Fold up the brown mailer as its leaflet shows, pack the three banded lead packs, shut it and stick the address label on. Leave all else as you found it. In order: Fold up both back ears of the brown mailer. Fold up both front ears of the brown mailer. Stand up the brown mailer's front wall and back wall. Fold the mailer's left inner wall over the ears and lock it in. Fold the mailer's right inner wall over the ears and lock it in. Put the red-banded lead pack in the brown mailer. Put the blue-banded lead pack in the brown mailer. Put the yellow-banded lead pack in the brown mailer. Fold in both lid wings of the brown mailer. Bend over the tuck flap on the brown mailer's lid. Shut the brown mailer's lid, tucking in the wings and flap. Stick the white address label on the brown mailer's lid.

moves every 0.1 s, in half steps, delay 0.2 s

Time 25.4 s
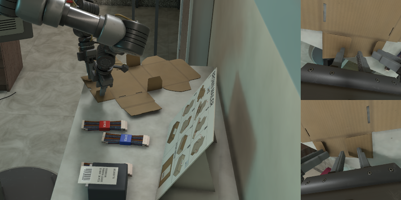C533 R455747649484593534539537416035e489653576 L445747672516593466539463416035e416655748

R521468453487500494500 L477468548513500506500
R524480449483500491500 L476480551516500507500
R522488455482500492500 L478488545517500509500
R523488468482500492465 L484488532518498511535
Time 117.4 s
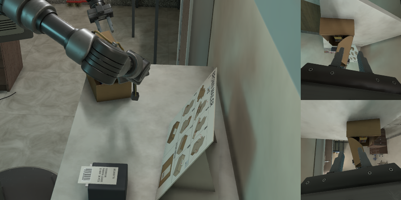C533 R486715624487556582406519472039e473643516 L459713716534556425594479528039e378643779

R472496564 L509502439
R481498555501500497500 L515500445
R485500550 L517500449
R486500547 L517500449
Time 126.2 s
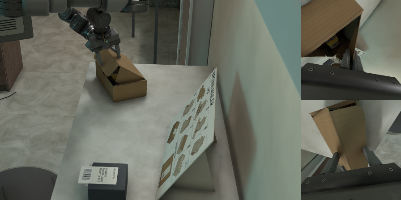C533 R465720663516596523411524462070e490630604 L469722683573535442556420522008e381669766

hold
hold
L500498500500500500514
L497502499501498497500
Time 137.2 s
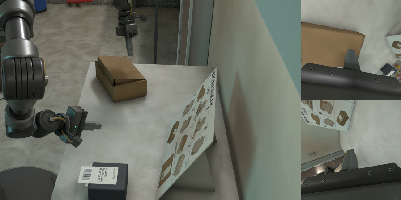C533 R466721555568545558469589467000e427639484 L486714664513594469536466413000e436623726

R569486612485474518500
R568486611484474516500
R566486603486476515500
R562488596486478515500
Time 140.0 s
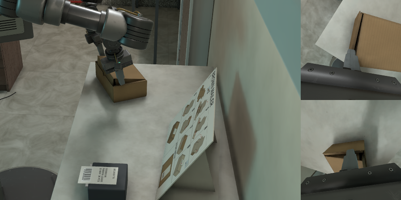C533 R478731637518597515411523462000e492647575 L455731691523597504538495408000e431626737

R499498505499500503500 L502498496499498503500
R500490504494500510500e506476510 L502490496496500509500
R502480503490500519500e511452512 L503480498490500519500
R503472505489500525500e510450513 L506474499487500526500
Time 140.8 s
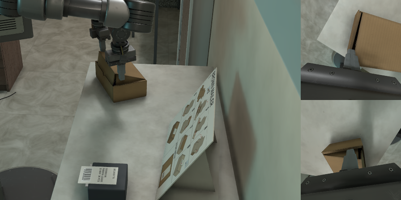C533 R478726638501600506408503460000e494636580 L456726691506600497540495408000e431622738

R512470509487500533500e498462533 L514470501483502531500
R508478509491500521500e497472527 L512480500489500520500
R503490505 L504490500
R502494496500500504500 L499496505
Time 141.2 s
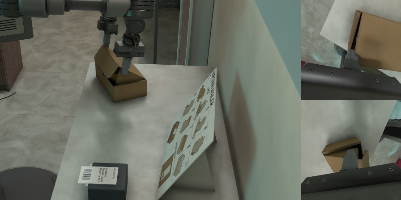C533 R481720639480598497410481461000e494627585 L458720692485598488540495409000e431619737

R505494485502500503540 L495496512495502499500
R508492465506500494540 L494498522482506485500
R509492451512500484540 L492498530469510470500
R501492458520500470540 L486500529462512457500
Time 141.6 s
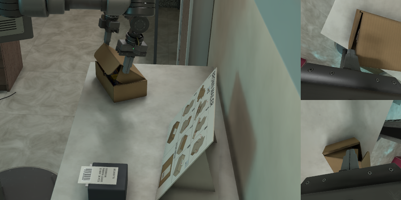C533 R482719637478597497410478461007e494626586 L458719693483598485540493409000e431619737

R490492475527500459540 L481498520459512452526e386530623
R482492485531500454538 L483498507459512452500e385544605
R481490488531500457500 L490496499459512452500e388558586
R488492491521500472500 L495496491458512455500e394562568
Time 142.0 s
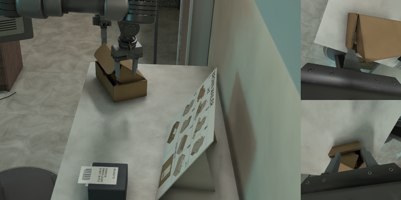C533 R482718630499599511409504460065e495625570 L456719698508592461526460412004e415623760

L492498491457512453500
L490496490457512453500
L488494491459512452500
L485494490460512454500
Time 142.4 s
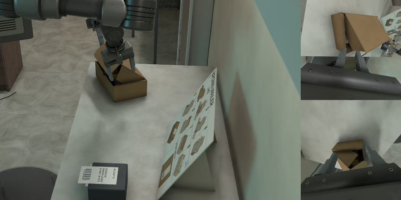C533 R480717629516596523411524462081e495627563 L454718696529571436502433426026e394634774

L481494488459512452500
L481494488457512453500
L481492488457512453500
L481492490458512455500
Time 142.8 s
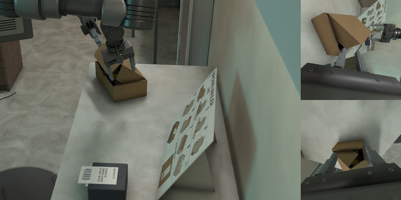C533 R480717629516596523411524461081e495627563 L451717694541539417473419448026e379648777

L479494491462512457500
L484498493474508471500
hold
hold
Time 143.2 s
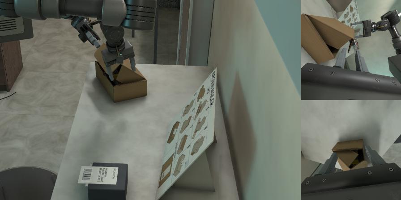C533 R480717629516596522411523461081e495627563 L447716693540504408446420473026e373663773

hold
hold
hold
L503510477504500491489
L506518455508498482500e526516481
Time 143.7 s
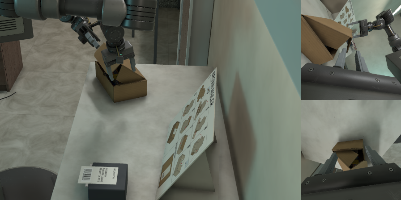C533 R480717629516596523411523461081e495627563 L447716692539500408443421475026e373666772

L512516445507498484500
L519508450
L521502456
L516500460500500500485
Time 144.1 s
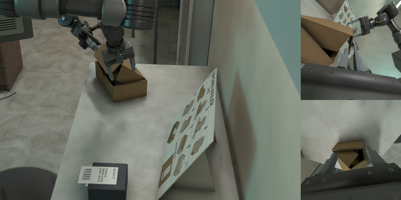C533 R480717629516596523411523461081e495627563 L449718684540500408437428472015e377669769

L511500475
hold
hold
L501500502
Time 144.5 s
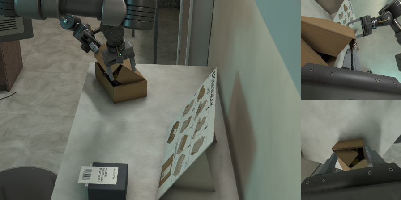C533 R480717629516596522411523461081e495627563 L452719678540500409437428472002e381671765

hold
L500498500498500504500
L495492499489500520500
L491486496480500542500
L490482494475500553500
L491482496475500556500
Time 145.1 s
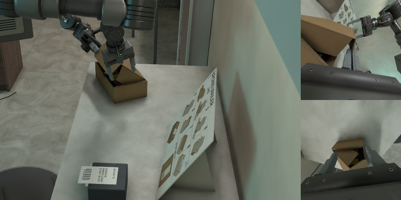C533 R480717629516596523411523461081e495627563 L451718678540501408441424473002e381671765

L492480498475500556500
L495480499475500556500
L497478499473500557500
L500478500475498556500
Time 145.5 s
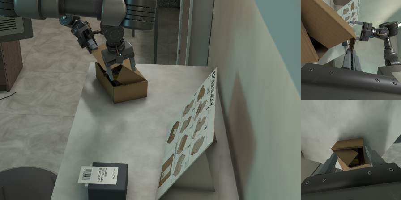C533 R480717629516596523411523461081e495627563 L449714677540501408473405488002e377671767

L503478501475498556500e492496507
L504480502475500556500e494494506
L506480503473500557500e496496505
L507480505475500556500
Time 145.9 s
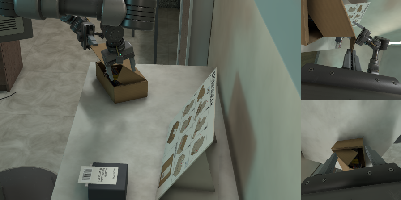C533 R480717629516596523411523461081e495627563 L449710677540501408511401504002e375670769

L510482506475498556500
L510482506475498553500
L507490505483498535500
L504496502493500516500
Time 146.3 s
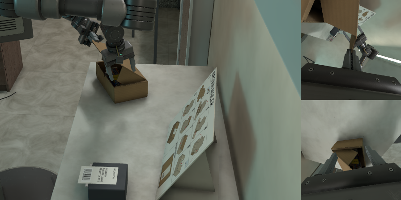C533 R480717629516596523411523461081e495627563 L450706677540500408547414520002e374669769

hold
L500502500501500497500
L496508498509500479500
L492514498518500459500
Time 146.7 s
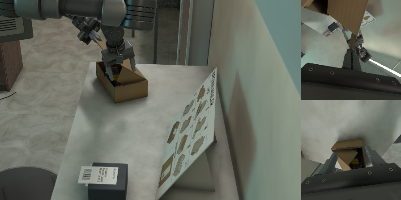C533 R480717629516596523411523461081e495627563 L451704678540500408560424526002e374669770

L491520496523500448500
L494520497525500444500
L494522497525500444500
L496520498524500445500e511500496
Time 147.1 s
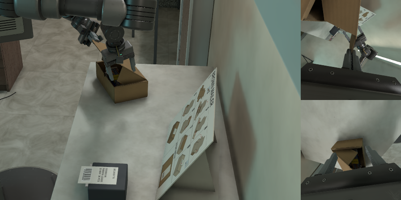C533 R480717629516596523411523461081e495627563 L450707677540500408541411518002e374670769

L497522499524500445500e513500495
L500520500523500448526
L500514500515500466500
L500504500505500485500
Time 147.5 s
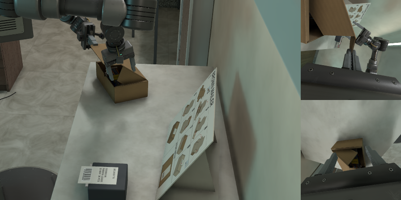C533 R480717629516596523411523461081e495627563 L449711677540500408505400502002e375670768

hold
hold
hold
hold
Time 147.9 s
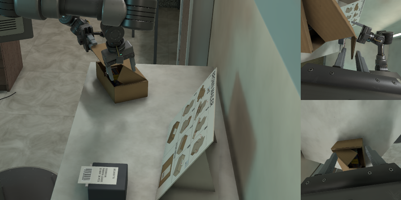C533 R480717629516596523411523461081e495627563 L449713677540500408489401495028e376670768

hold
L504496495496500509485
L509490492494500517500
L509490492495500515500
L505496497497500506487
hold
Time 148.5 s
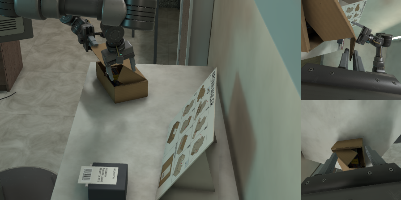C533 R480717629516596522411523461081e495627563 L450711676540500408496400498013e377670768

hold
hold
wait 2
L500502500502500496500
L500510500510500478500
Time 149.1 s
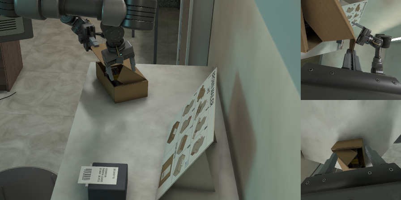C533 R480717629516596523411523461081e495627563 L451711676540500408497400499002e377671767

L500520500519500457500
L501524502525500444500
L504524502526500441500
L506524503526500441500
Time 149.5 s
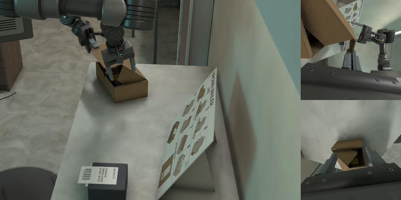C533 R480717629516596523411523461081e495627563 L451714676540500408479403491002e378671767

R497500506 L508524502526500441500
R485504541 L509522504526500441500
R471508581e504506604 L509518504524500445500e522500490
R458508607e498506633 L507512505516500463500
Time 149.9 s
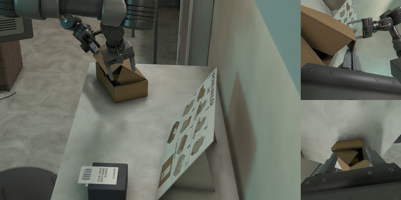C533 R479717630516596523411523462081e495627563 L452719676540500408443422475002e380672765

R455506609e487504634
R452502601e482504621
R457502589500498500487e478504605 L499498498
R469506566
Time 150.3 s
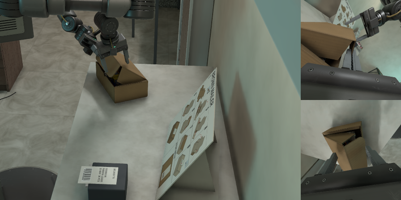C533 R472718650515596522411523461081e494628586 L453721677540500408428438468002e383672763

R482508541502500499500
R492506518
L499498498499500498511
hold
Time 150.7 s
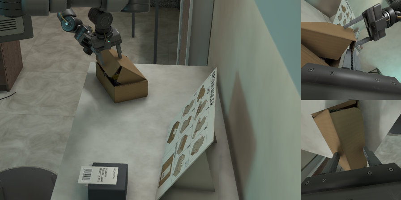C533 R466719662516596522411524461069e491629602 L453721677540500408428438468002e383672763

L499496498
hold
L498500504
L490500522
L481500543
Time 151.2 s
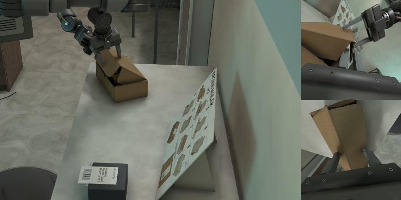C533 R466720662516596523411524461069e490630603 L453720677540500408428438469013e383672763

L470500564
R500502500 L468500569
R504508502501500497500 L478500550
R506514503502500492497
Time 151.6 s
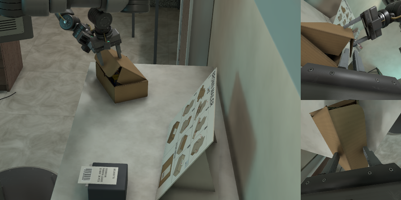C533 R466720662516596523411524461069e490630602 L450720684540500408428438468013e379670767

R511516503505500488500
R511516503505500488500 L502500499
R511516503506500490496
R507514505506500490500
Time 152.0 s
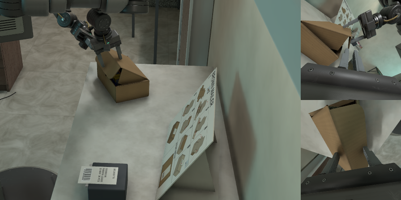C533 R467722663520595524412528461068e490631604 L447721691540500408428438469013e375669769

R506510503
R503504501
hold
hold
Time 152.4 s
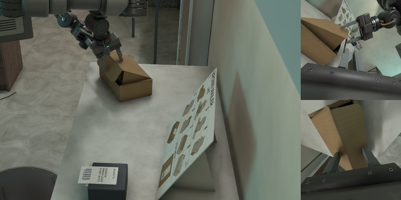C533 R469724663526593527414535462064e489634604 L447720691540500408428438469013e375669769

hold
hold
R502502499
hold
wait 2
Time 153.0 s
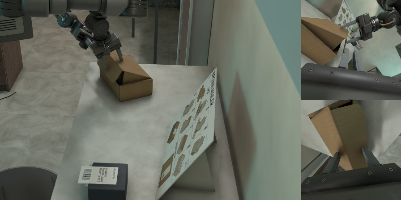C533 R469724663526593527414535462064e489634604 L447721691540500408428438469013e375669769

L515492519511492519540
L529484539523482540540
L538478550529476550540
L536482546529476550540
L549486541529478550540
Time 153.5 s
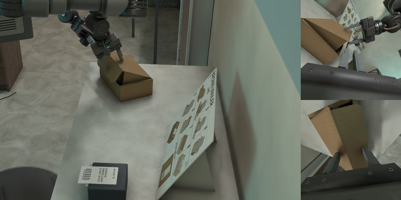C533 R469725663526593527414535462064e489634604 L450719694545511411438433460018e375662773

L565490536530478552529
L586500522530478552500e589430486
L603508514530476552500e620434463
L608514507529478550500
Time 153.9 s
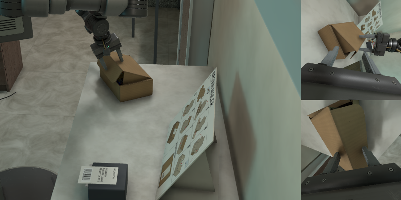C533 R469724663526593527414535462064e489634604 L459716702548544424470426439075e379647778

L607514505530478552500
L601520490530478552500
L593530469529476550500
L575548438527478547500
